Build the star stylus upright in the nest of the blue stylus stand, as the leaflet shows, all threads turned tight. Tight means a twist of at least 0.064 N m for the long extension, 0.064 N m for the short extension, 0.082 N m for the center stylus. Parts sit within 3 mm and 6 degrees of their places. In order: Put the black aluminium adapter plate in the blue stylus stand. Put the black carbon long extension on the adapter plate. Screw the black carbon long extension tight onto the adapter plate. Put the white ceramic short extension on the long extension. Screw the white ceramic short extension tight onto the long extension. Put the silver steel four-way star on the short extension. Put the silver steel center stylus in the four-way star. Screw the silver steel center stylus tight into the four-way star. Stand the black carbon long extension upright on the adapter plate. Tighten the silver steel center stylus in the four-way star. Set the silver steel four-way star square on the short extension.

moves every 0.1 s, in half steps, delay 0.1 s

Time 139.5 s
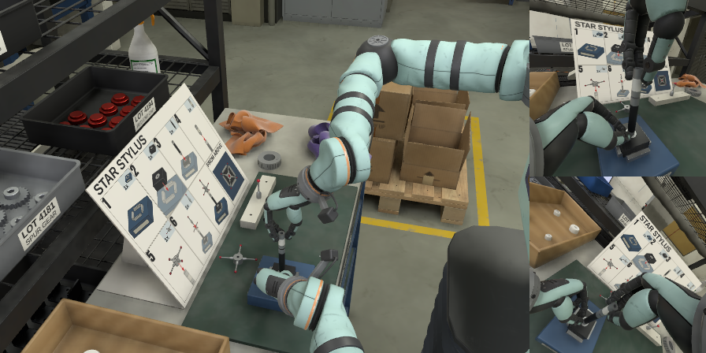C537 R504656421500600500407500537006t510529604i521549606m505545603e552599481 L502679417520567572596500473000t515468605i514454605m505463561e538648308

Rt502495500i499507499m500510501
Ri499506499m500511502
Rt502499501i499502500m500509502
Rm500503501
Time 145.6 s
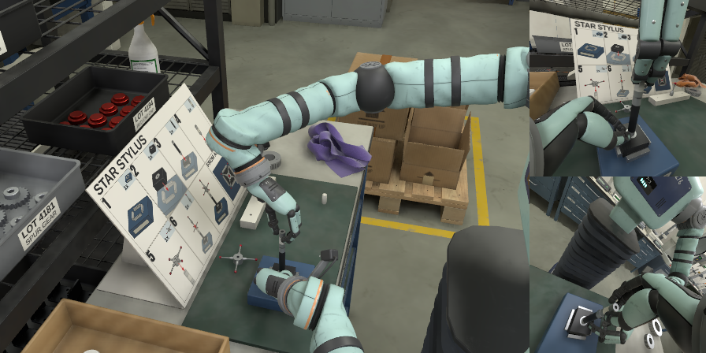C537 R503656422501600499581499442009t513529605i520550605m506550605e546606465 L502679417520567572596500473000t515468605i514454605m505463561e538648308

R503496501503520501500t500499500i500496500m500501500
R504498502500546500500i500495500
R504498502500574500500t500503499i499500500m500498499
R504500502500598500500t500508498i499499499m500496499e542514589
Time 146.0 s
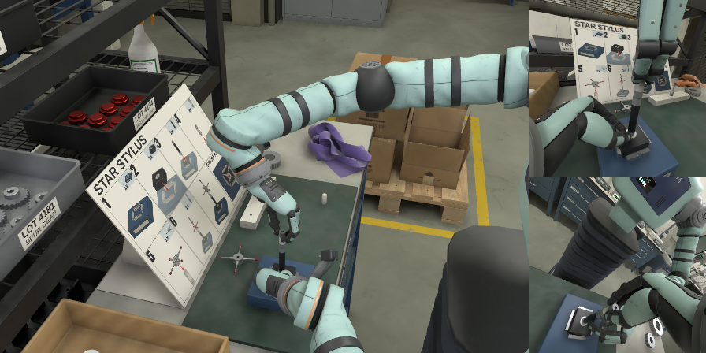C537 R504656422500600500567500425008t513528605i521547606m506550605e550608474 L502679417520567572596500473000t515468605i514454605m505463561e538648308

R504500502500608500500t501512497i499497498m499494498
R504498502498610501500t501512496i499496498m499494498
R503498501498610501500
R503500501498610501500
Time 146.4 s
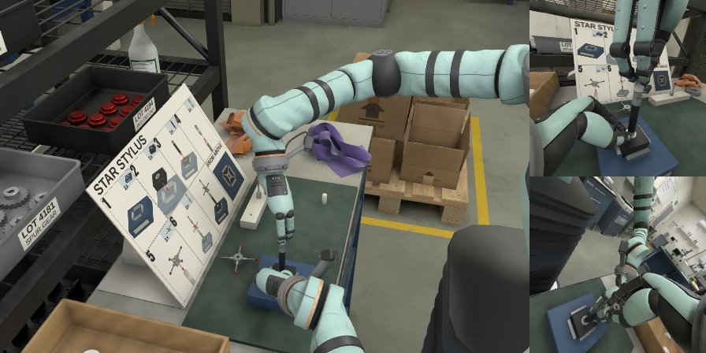C537 R504656422500600502492502400004t512532604i520547605m505549605e560608492 L502679417520567572596500473000t515468605i514454605m505463561e538647308

R503500501498610501500t501509497i499495498m500493497
R503500498498610501500
R503500498500610500500
R501500497498610501500
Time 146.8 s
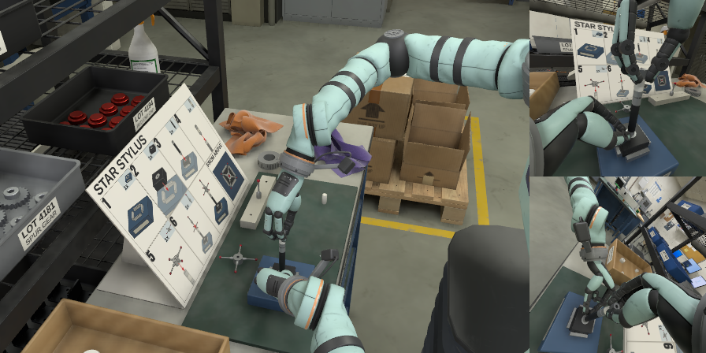C537 R504656422501600501421502439003t512532604i520547605m505549605e562601496 L503679417520567572596500473000t515468605i514454605m505463561e538647308

R501500497499610503500
R502498499501608502500t501507498i499497499m500495498
R499498498501590502500t500503499i499499499m500498499
R499498498504566502500t500499500i500501500m500501500
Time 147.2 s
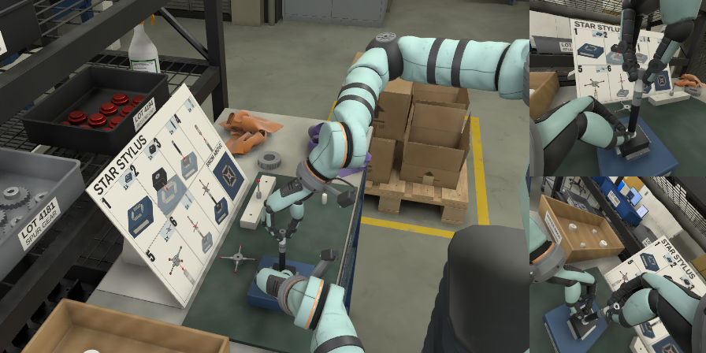C537 R504656421501600499401501515004t512532604i520547605m505549605e555601486 L503679417520567572596500473000t515468605i514454605m505463561e538647308

R503498501503538501500t500499500m500502500
Rt500499500i500502500m500502500
Rt500498500i500503500m500502500
Rt500496500i500505500m500504500
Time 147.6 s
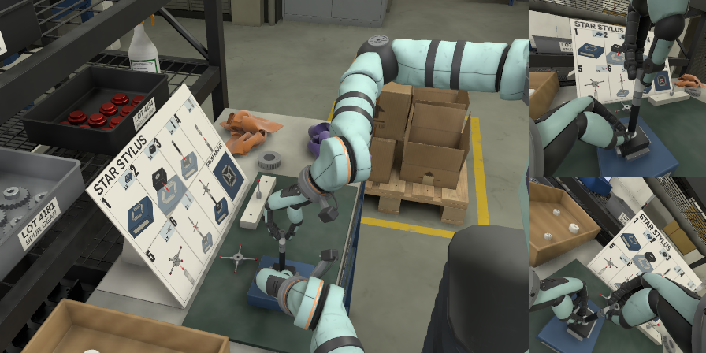C537 R504656421500600500407500538007t512530604i520548604m505551605e552600482 L502679417520567572596500472000t515468605i514454605m505463561e538647308

Ri500505500
R500498500m500502500
R500498500500488500500t501498500i500501501
R503498501500466500500
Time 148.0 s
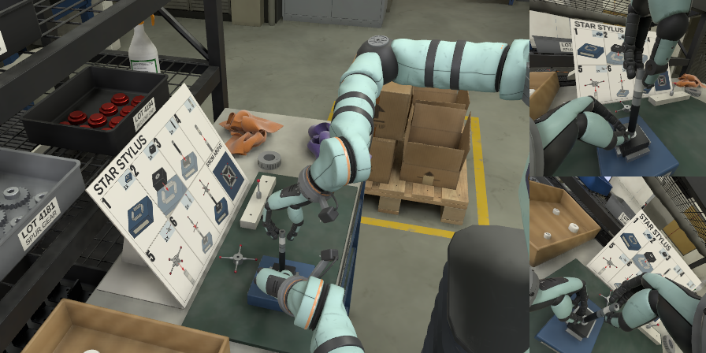C537 R504656421500600500407500536015t512526604i520554604m505554605e553600482 L502679417520567572596500473000t515468605i514454605m505463561e538647308

R504498502500438500500i500500501
R504498502500410500500t500499500
R502498503500396500500
R502498503499390498500
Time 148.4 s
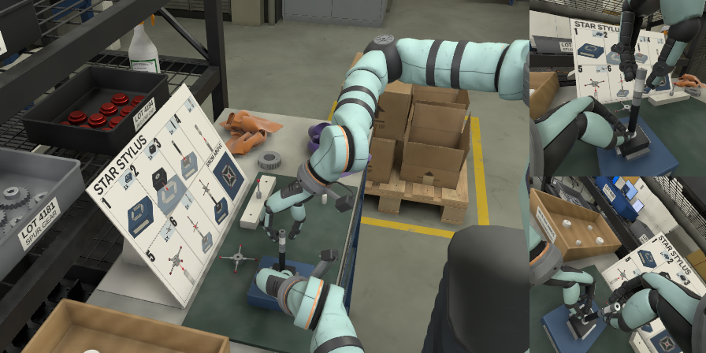C537 R504656421501600501401501483016t513525604i520554606m505554605e560603493 L502679417520567572596500473000t515468605i514454605m505463561e538647308

R501498502497392499500
R498496501496394500500
R497496502497394499500
R498494501497392499500
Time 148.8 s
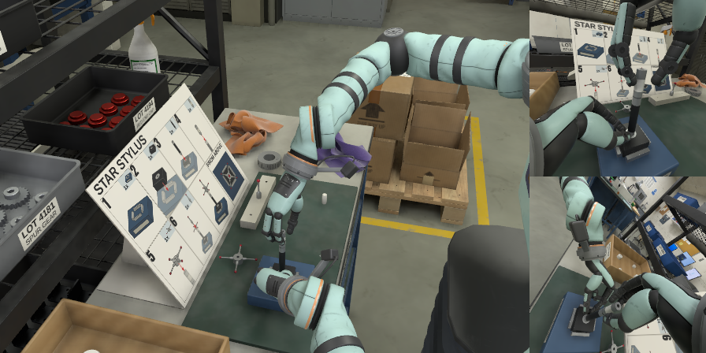C537 R504656422500600502445502416017t513525604i520554606m505554605e562603495 L502679417520567572596500473000t515468605i514454605m505463561e538647308

R499494498497392499500
R499496498497390499500
R501496497499388498500
R501496497501390497500
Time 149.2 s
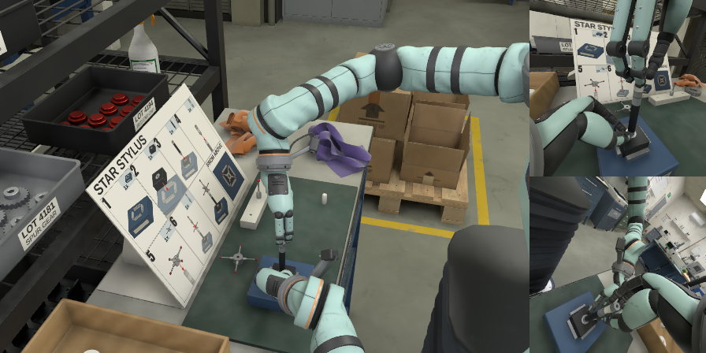C537 R504656422499600500525500403017t513525604i520554606m505554605e554607482 L502679417520567572596500473000t515468605i514454605m505463561e538647308

R501496497501400497500t500505500i500494500m500495500
R501496497502422499500
R502496499503450501500i499493500m500495500e482502444
R503496501502476499500t500504500i499493500m500495500
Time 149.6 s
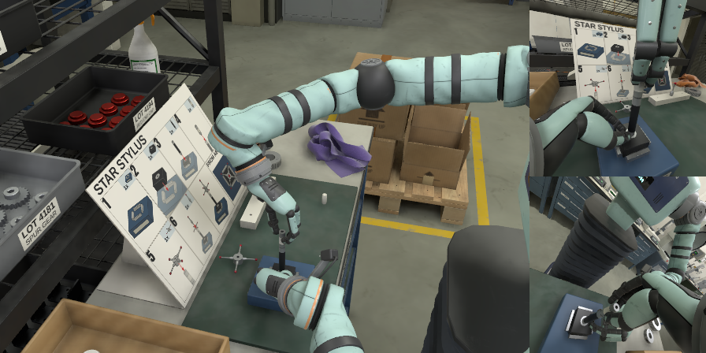C537 R503656422500600500579500439009t513529604i521549606m505550606e547606465 L502679417520567572596500472000t515468605i514454605m505463561e538648308

R503498501500504500500t500504500m500494500
R503498501501532502500t500502499i500497498m500499499
R504498502502560499500t501507498i499496498m500498498
R504500502500588500500t501511496i499495497m500496497
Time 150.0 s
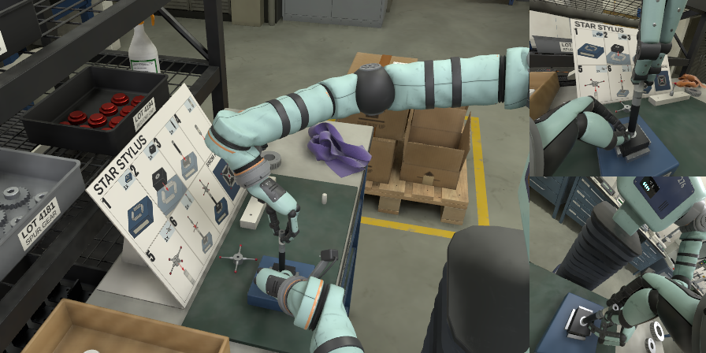C537 R504656422500600500572500430006t512529605i520546606m505548606e549608471 L502679417520567572596500473000t515468605i514454605m505463561e538648308

R504500502500604500500
R504498502498610501500t502511497i499494498m500494498
R503498501498610501500
R503500501498610501500t503510497i498495498m499493497
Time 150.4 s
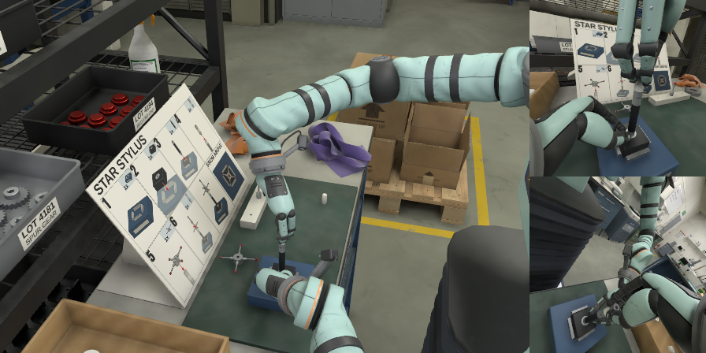C537 R504656422500600502502501400003t512531604i521545605m506549606e559611490 L502679417520567572596500473000t515468605i514454605m505463561e538648308

R503500501498610501500
R504500500498610501500
R504500500498610501500
R502500499498610501500
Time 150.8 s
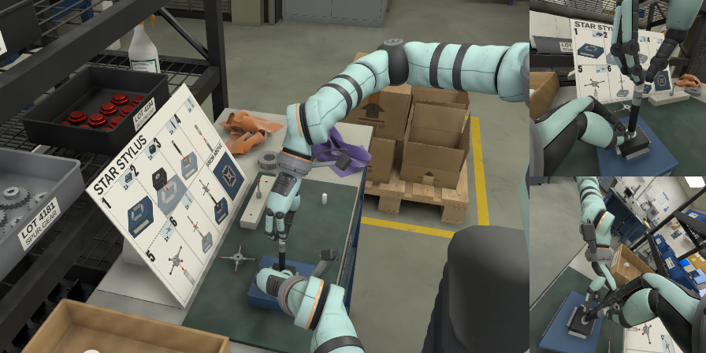C537 R504656422501600501427502431003t512532604i520546606m505549605e563605496 L503679417520567572596500473000t515468605i514454605m505463561e538648308

R501500497498612501500
R502500499501612502500
R500500500501600502500t501505498i499496499m500496498
R500500500501578502500t500501500i500499500m500499500
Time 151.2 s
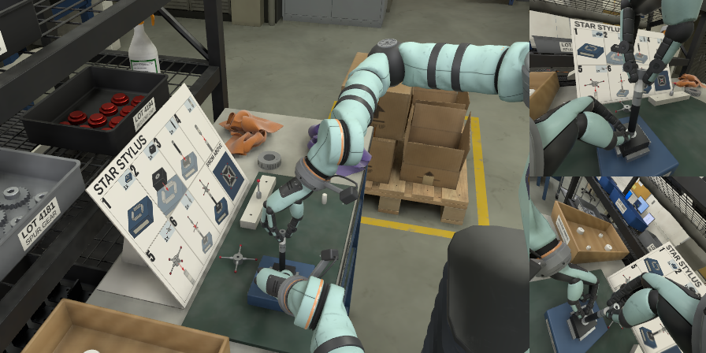C537 R504656421501600499401501515003t512531604i520546606m505548605e556605487 L503679417520567572596500473000t515468605i514454605m505463561e538648308

R503500501503542501500t500499500i500501500m500501500
R503498501503492501500t500499500i500502500m500502500
R501500502500446500500t500498500i500503500m500503500
R504500502500414500500t500498500i500503500m500503500
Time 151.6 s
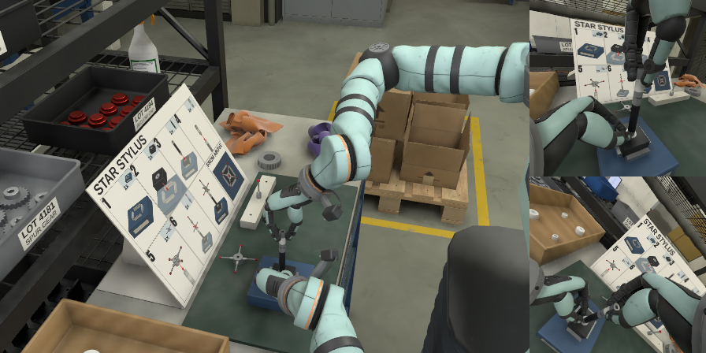C537 R504656421500600500402500521007t512530604i521548606m505550605e556606487 L502679417520567572596500472000t515468605i514454605m505463561e538648308

R504498502500396500500t500494500i500507499m500506500
R502496503500390500500t501496500m500504500
R500496504499388498500i499504500m500501500
R499496503497390499500
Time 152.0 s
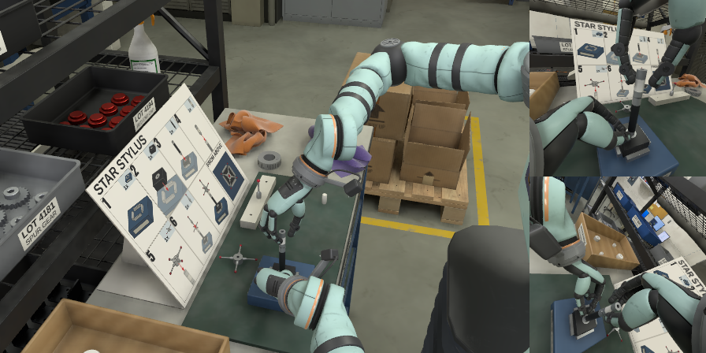C537 R505657422501600502416502446017t512525604i521554605m505555605e563605496 L502679417520567572596500473000t515468605i514454605m505463561e538648308

R497496502496392500500
R497496499497392499500
R499494498497390499500
R499494498497388499500
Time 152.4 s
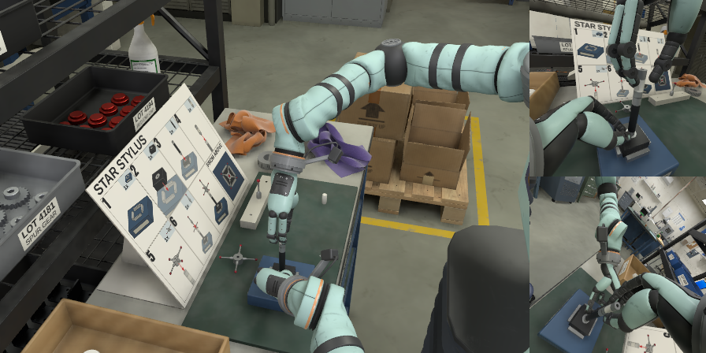C537 R504656422500600502482502402017t513525604i520555606m505554605e559608490 L502679417520567572596500473000t515468605i514454605m505463561e538648308

R501496497499388498500
R501496497499390498500
R501496497499400498500t500505500i500494500m500495500
R501496497500422500500
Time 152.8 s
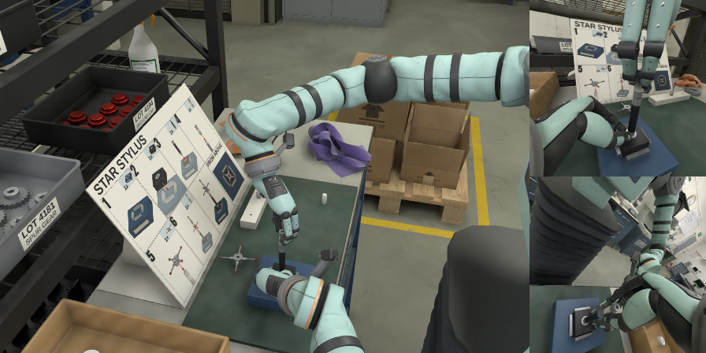C537 R504656422500600500561499420017t513525604i520554606m505554605e549607471 L502679417520567572596500473000t515468605i514454605m505463561e538648308

R502496499503448501500t500505500i500494500m500495500
R503496501503476501500t500505500i500493500m500494500
R503496501502504499500t500501500i500493500
R503498501500532500500t500502499i500498499m500499499
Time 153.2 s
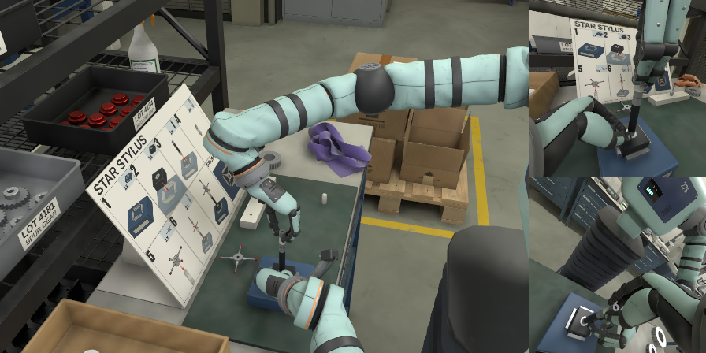C537 R503656422500600500582500443006t513529605i520548606m505548606e547606465 L502679417520567572596500473000t515468605i514454605m505463561e538648308

R502500503501560502500t500506498i499498498m500498498
R502500503500586500500t501511496i499497497m500496497
R504498502500604500500t501512496i499496498m500494497e546510591
R504498502500610500500i499495498
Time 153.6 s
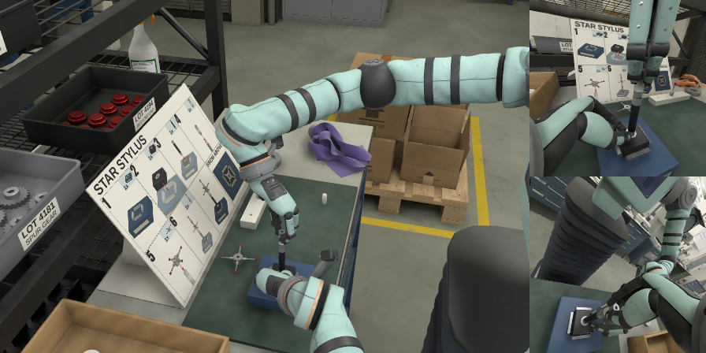C537 R504656422500600501543501410004t512531604i520546605m505548605e554609481 L502679417520567572596500473000t515468605i514454605m505463561e538648308

R503498501498610501500t502510497
R503498501498610501500
R503500501499610503500m499493497
R504500500499610503500
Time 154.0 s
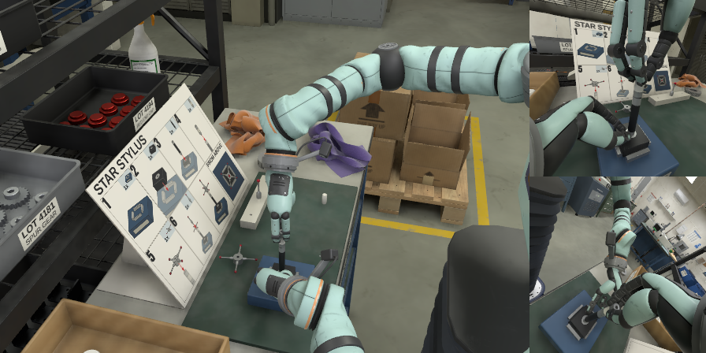C537 R504656422501600502461502408004t512532604i520546605m505549605e562604495 L502679417520567572596500473000t515468605i514454605m505463561e538647308

R504500500498610501500
R502500499498610501500
R501498497499610503500
R501498497499612503500
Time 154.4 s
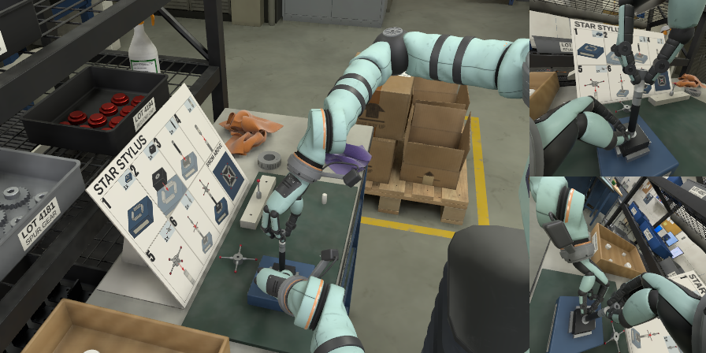C537 R504656422502600501406502466003t513532604i520546605m504549605e560601493 L503679417520567572596500473000t515468605i514454605m505463561e538647308

R500498500499602503500t501504498i499497499m500496498
R500498500501578502500t500501500i500499500m500499500
R500498500503552501500t500499500i500501500m500501500
Rt500499500i500502500m500502500
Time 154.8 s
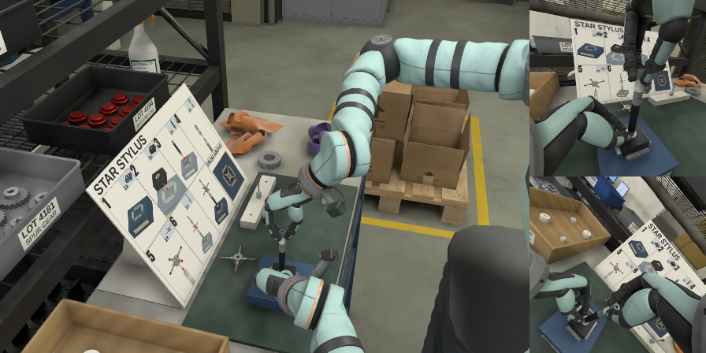C537 R504656421500600499405501532005t513531604i521547605m504549605e553600482 L502679417520567572596500472000t515468605i514454605m505463561e538647308

R503498501503506501500t500499500i500503500m500503500
Rt500498500i500503500m500503500
Rt500495500i500506500m500504500
Rt500495500
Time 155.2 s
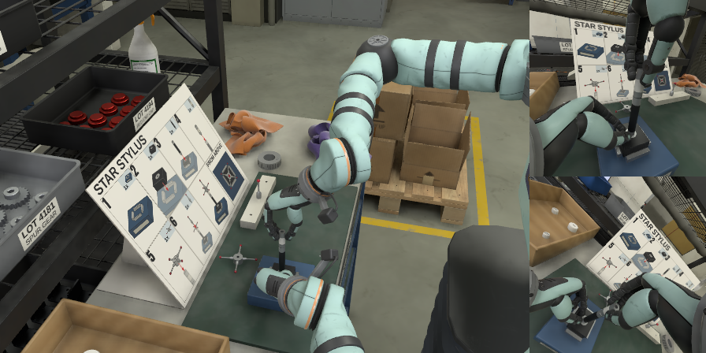C537 R504656421500600501408500538010t513529604i521550605m504552605e552599481 L502679417520567572596500473000t515468605i514454605m505463561e538647308

Rm501502500
R503498501498484501500
R503498501498462501500
R502498503499436498500
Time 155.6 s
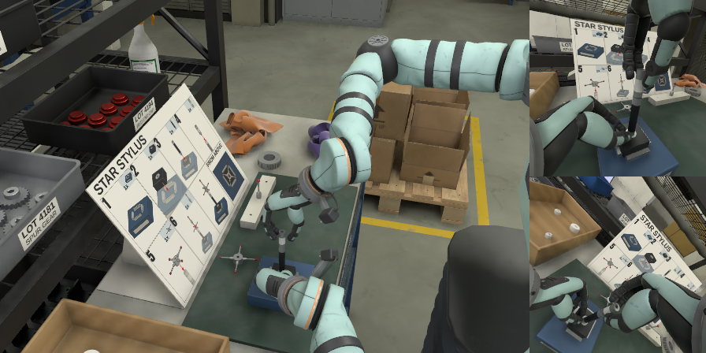C537 R504656421500600500404500530017t513525604i521554605m505554605e554601485 L502679417520567572596500472000t515468605i514454605m505463561e538647308

R502498503499408498500i499500500
R502498503500394500500
R502498503498390501500
R501498502497392499500
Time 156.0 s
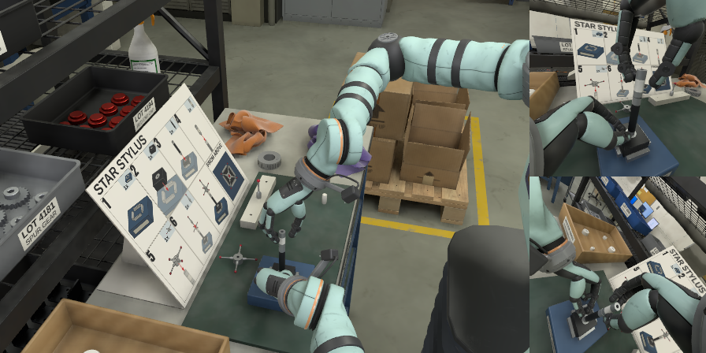C537 R504656422501600502408501461017t513525604i520555605m505554605e562602496 L502679417520567572596500473000t515468605i514454605m505463561e538647308

R498496501497394499500
R497494502497394499500
R498496501497392499500
R499496498497390499500
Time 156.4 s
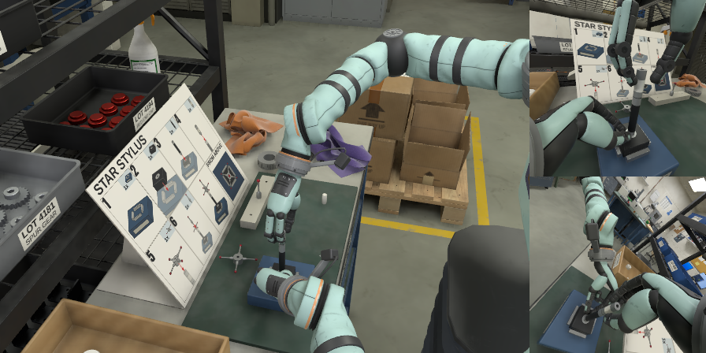C537 R504656422500600502465502406017t513525604i520555605m505554605e561605493 L502679417520567572596500473000t515468605i514454605m505463561e538647308

R501496497497390499500
R501496497499390498500
R501496497499390498500
R501494497500402500500t500504500i500495500m500495500
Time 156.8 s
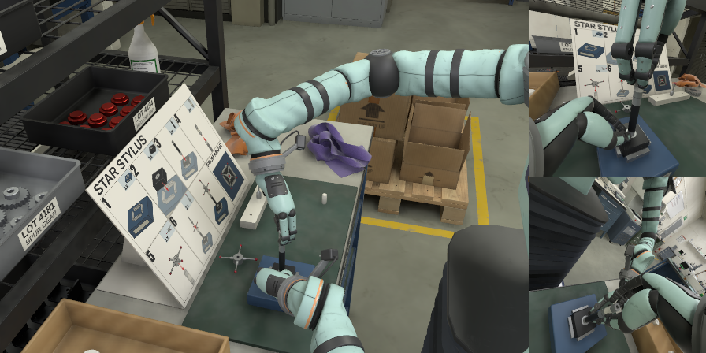C537 R504656422500600500546500411017t513525604i520555605m505554605e551607476 L502679417520567572596500473000t515468605i514454605m505463561e538647308

R501496497502424499500
R502496499502452499500t500504500i500495500m500494500e483500443
R503496501503478501500t500504500i500495500m500494500
R503498501503506501500t500504500i500495500m500494500
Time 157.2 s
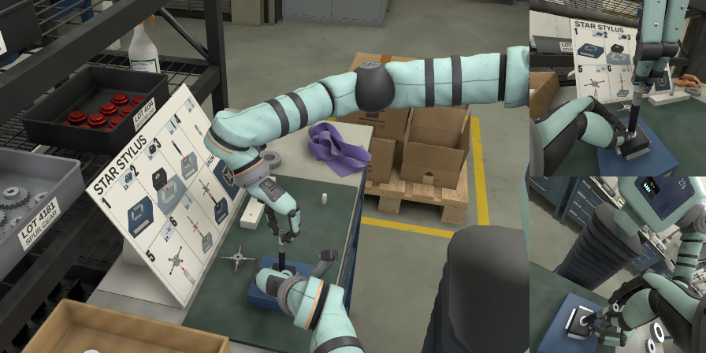C537 R503656422500600499582499443009t513528604i520550605m505549606e547606464 L502679417520567572596500472000t515468605i514454605m505463561e538647308

R504498502502534499500i500494499m500499499
R504498502500562500500t500502499i500498499m500498498
R504500502500590500500t501506498i499498499m499496498
R504500502500606500500t502510496i499497498m499493497
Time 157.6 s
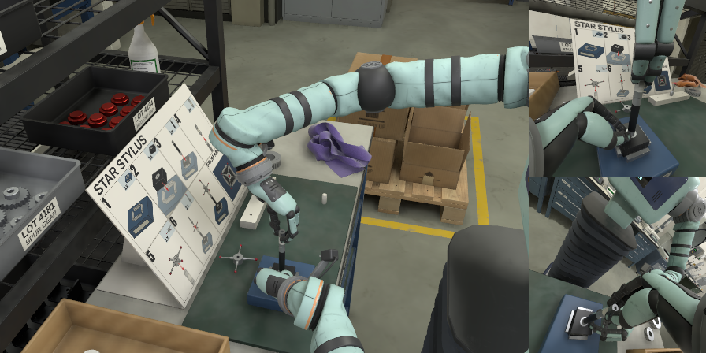C537 R504656422500600501550501413006t512529604i520547605m506548605e551609477 L502679417520567572596500472000t515468605i514454605m505463561e538647308

R504498502498610501500t503511496
R504500502498610501500i499495498
R504500502498610501500
R503500501498610501500t501509497
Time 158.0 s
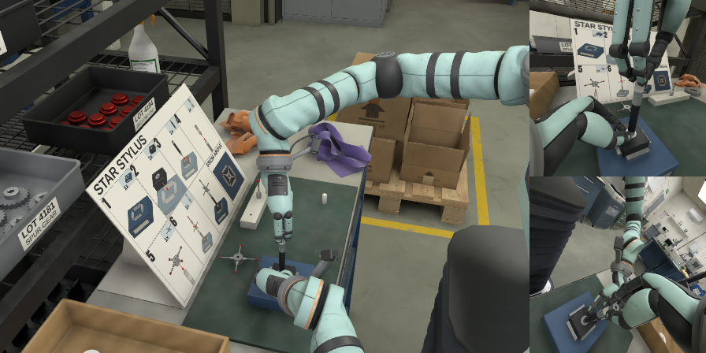C537 R504656422500600502480502402004t513531604i520547605m505547605e562609493 L502679417520567572596500473000t515468605i514454605m505463561e538647308

R504500500498610501500
R506500499498610501500
R503500498498610501500
R502500499498612501500
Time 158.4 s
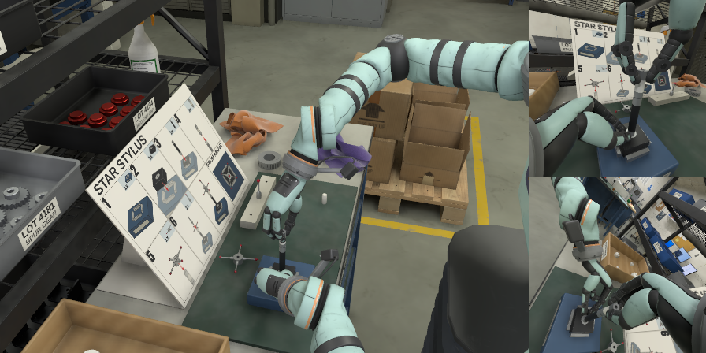C537 R504656422501600500409501458004t512531603i520547605m505547605e562605495 L503679417520567572596500473000t515468605i514454605m505463561e538647308

R502500499501612502500
R501500497501598502500t501504499i499497499m500497499
R501498497501576502500t499500500i500499500m500500501
R502498499503536501500t500499500i500501500m500501500
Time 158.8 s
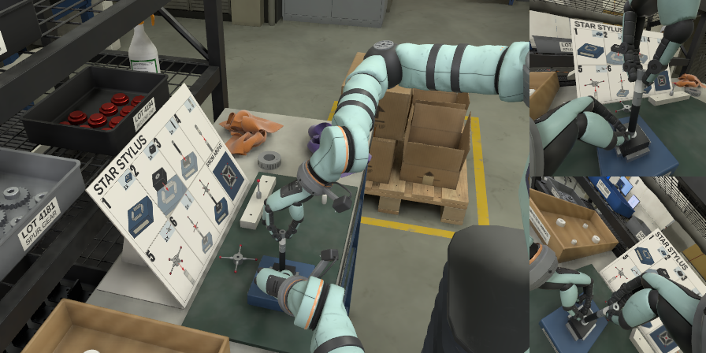C537 R504656421500600499403501523004t512531604i520547605m505547605e554604484 L503679417520567572596500472000t515468605i514454605m505463561e538647308

R503500501503486501500t500499500i500502500m500502500
R504500502500444500500t501498500i500503500m500502499
R504498502499412498500t501497500i500503500m500503500
R502498503500394500500t500497500i500504500m500504500
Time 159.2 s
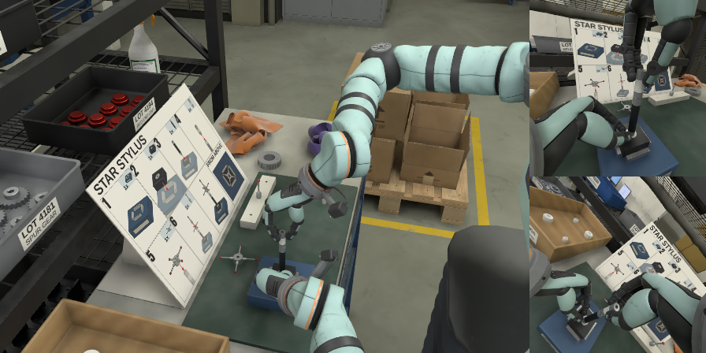C537 R504656421501600500400501504009t512529604i520550605m505549605e559606491 L502679417520567572596500472000t515468605i514454605m505463561e538647308

R501498502498390501500t500499500m500504500
R501496502497390499500
R498494501498390501500i500501500m500501500
R497494502498390501500
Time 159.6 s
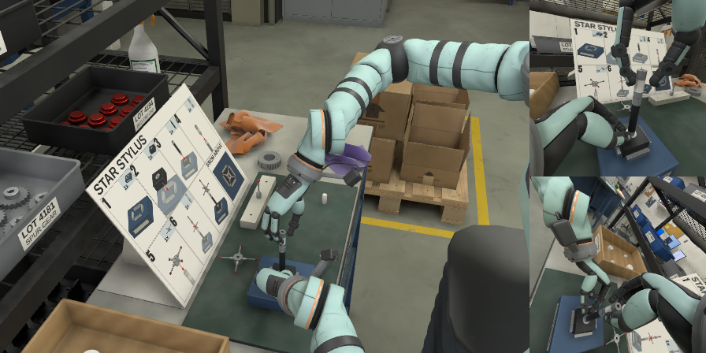C537 R504657422501600502430502429014t513527604i520553605m505554605e563605496 L502679417520567572596500473000t515468605i514454605m505463561e538647308

R498496501497390499500t500499500m500501500
R499496498497390499500t500498500
R499496498497390499500
R499496498499390498500m501500500
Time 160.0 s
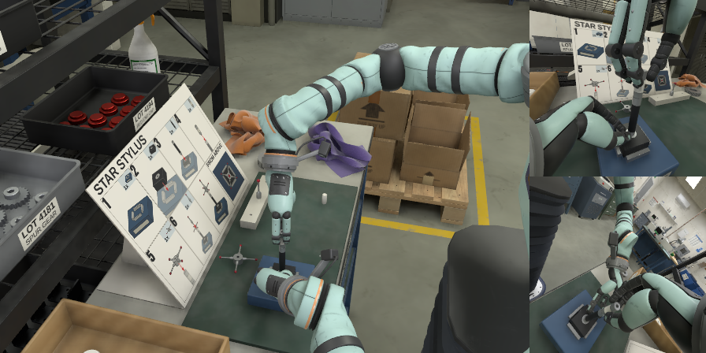C537 R504656422499600501506501400016t512526604i520554605m505554605e557609486 L502679417520567572596500473000t515468605i514454605m505463561e538647308

R501496497499388498500
R501496497500400500500t500503501i500495500m501495500
R501494497502424499500
R502494499502452499500t500504501i500495500m500494500
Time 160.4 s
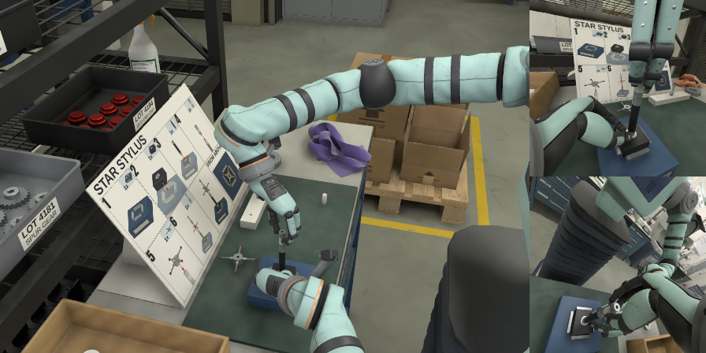C537 R503656422500600499573499432014t512526604i520552606m506552606e547606467 L502679417520567572596500472000t515468605i514454605m505463561e538647308

R503496501t500505500i500494500m500494500
R504498502503508501500t500506500i500494500m500496500
R504498502503534501500i500499499m500500499
R502498503500562500500t501506498i499498499m499497498
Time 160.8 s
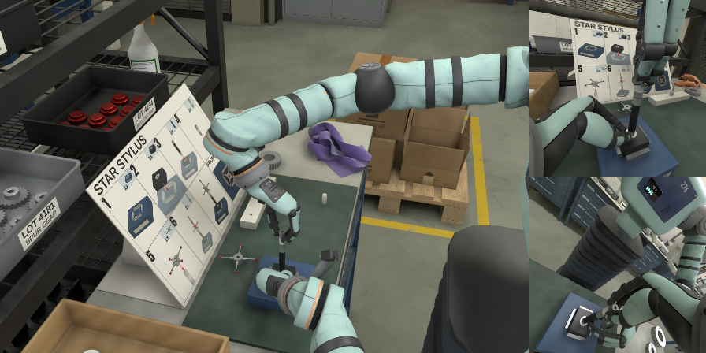C537 R504656422500600500578500438006t512529605i521547606m506548606e548607468 L502679417520567572596500473000t515468605i514454605m505463561e538647308

R504500502500588500500t501509496i498497498m499494497
R504498502500604500500t502511495i498494498m499492497e547512593
R504498502498610501500
R503498501498612501500
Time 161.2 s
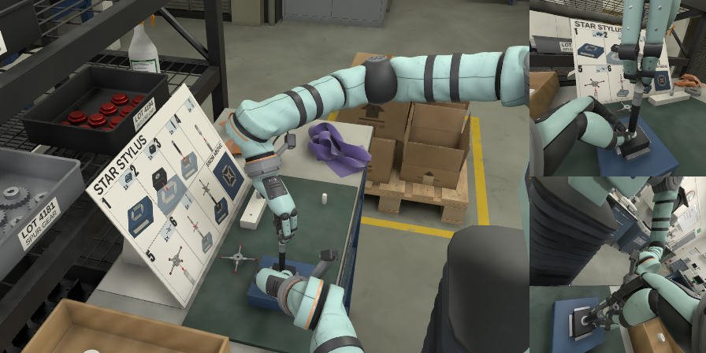C537 R504656422500600502522501402004t512531604i520547605m505548606e557609487 L502679417520567572596500473000t515468605i514454605m505463561e538648308

R503500501498612501500
R503500501498610501500
R504500500498606501500
R504500500498604501500
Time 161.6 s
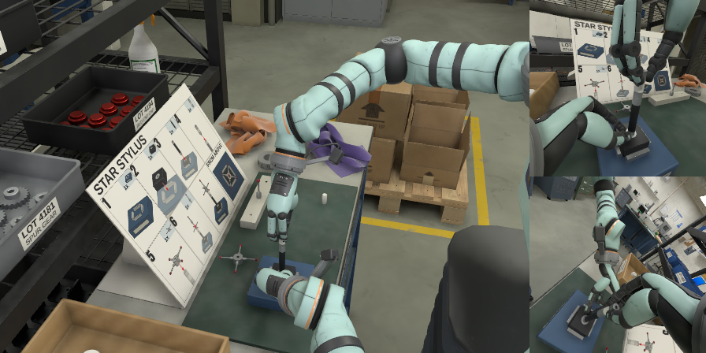C537 R504656422501600501434502425004t512531604i520547605m505548606e563602496 L503679417520567572596500473000t515468605i514454605m505463561e538648308

R503500498498608501500
R502500499498610501500
R502500499499612503500
R502500499501600502500t501505499i499497499m500496499
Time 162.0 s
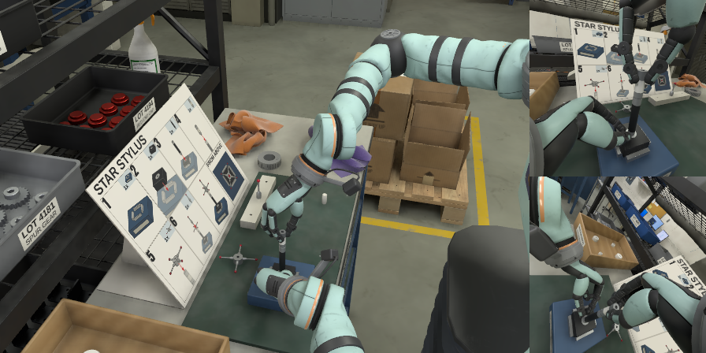C537 R504656422501600499401501487003t512531604i520547605m505548606e558602490 L503679417520567572596500473000t515468605i514454605m505463561e538647308

R502498499503578501500t500501500i500499500m500499500
R502500499503552501500t500499500i500501500m500501500
R502500499503524501500t500499500i500502500m500502500
Rt500498500i500503500m500503500
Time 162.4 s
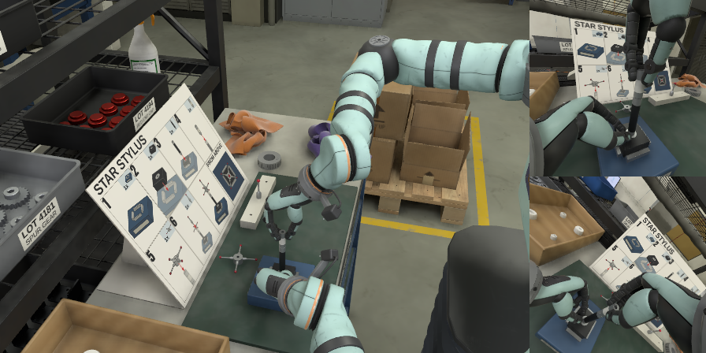C537 R504656421500600500407500537006t511530604i520547606m505549606e552600482 L502679417520567572596500472000t515468605i514454605m505463561e538648308

Rt500498500i500504500m500503500
R501498502500500500500t501495500i500507500m500506500
Rt501496500m500504500
Ri500503500m500502499
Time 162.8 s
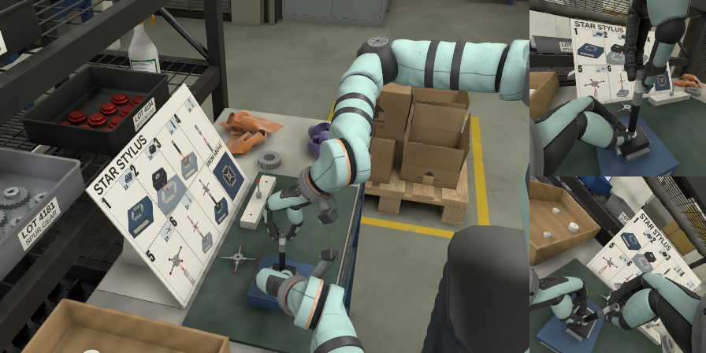C537 R504656421500600500407500538014t512527604i520553605m505553606e552600482 L502679417520567572596500473000t515468605i514454605m505463561e538647308

R503498501500492500500
R503498501500470500500
R501496502500446500500
R503498501497422499500
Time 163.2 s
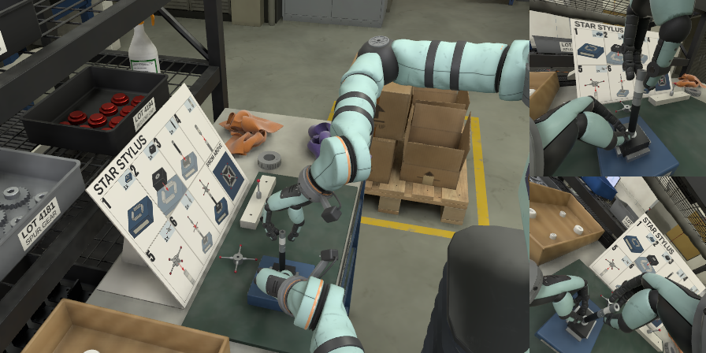C537 R504656421500600501403500522017t512525604i520554605m505554605e555602486 L502679417520567572596500472000t515468605i514454605m505463561e538648308

R504498502497408499500
R502496503498402501500
R499496503498402501500
R499496503498402501500
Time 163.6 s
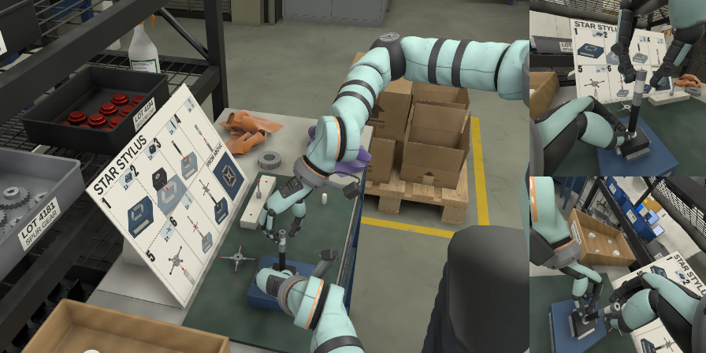C537 R504656422501600501411501455017t512525604i520554605m505554605e563602496 L503679417520567572596500473000t515468605i514454605m505463561e538647308

R498496501498402501500
R498496501497402499500
R500496500497408499500t500505500i500495500m500496500
R501494497497426499500
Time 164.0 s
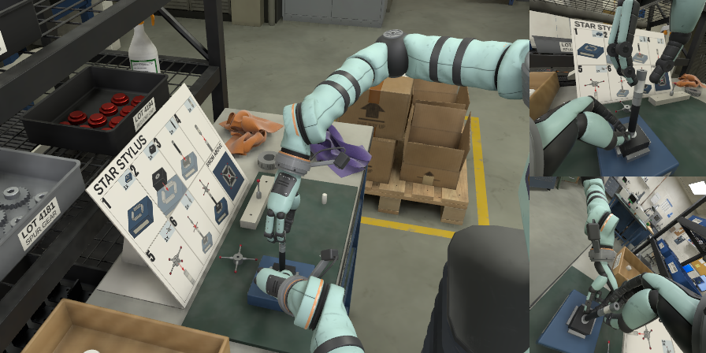C537 R504656422500600501464501407017t512525604i520554605m505554605e561605494 L502679417520567572596500473000t515468605i514454605m505463561e538647308

R501496497497448499500t500505500i500494500m500496500
R502498499500474500500t500505500i500494500m500496500
R502498499500502500500i500494500m500496500
R503498501500530500500t501500500i500496500m500499500
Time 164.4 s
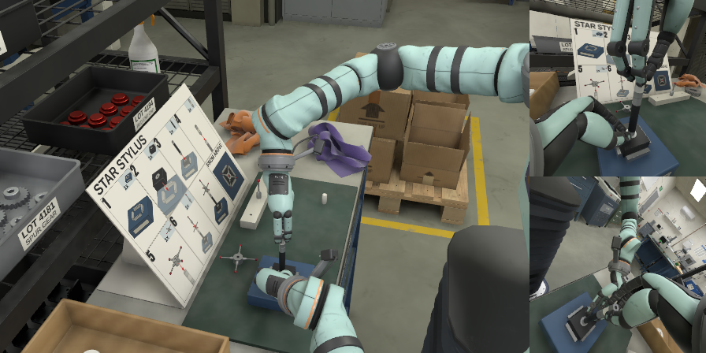C537 R504656422500600500495500400007t512530605i521548606m505550605e559607491 L502679417520567572596500472000t515468605i514454605m505463561e538647308

R503498501502556499500t501505498i499498498m500499499
R503500501502578499500t501509497i498497498m500497498
R503500501500592500500t501511496i498496498m500496498
R502498499498596501500
